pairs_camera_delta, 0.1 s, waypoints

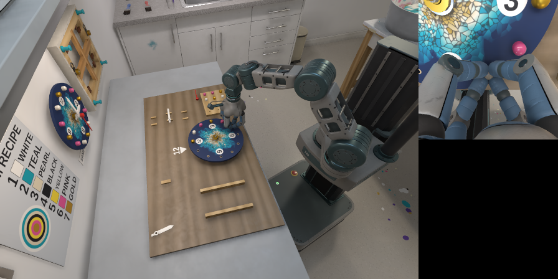R 106 -70 1054, 5 63 78, 55 -67 50, 8, tips 0 -12 156, 13 0 156, 0 14 156, -14 0 156. Base. Camera 839, -6 -63 -77

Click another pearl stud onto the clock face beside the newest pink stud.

position x=-2 y=+12 z=+11 rotation rx=+0.3 ry=+0.7 rz=-0.5 grip=-8 thumb thumb_x=+0 thumb_y=+7 thumb_z=-3 index index_x=-13 index_y=+0 index_z=-7 middle middle_x=+0 middle_y=-14 middle_z=-7 ring ring_x=+14 ring_y=+0 ring_z=-7 | base forward=+0 left=+0 turn_left=+0.0
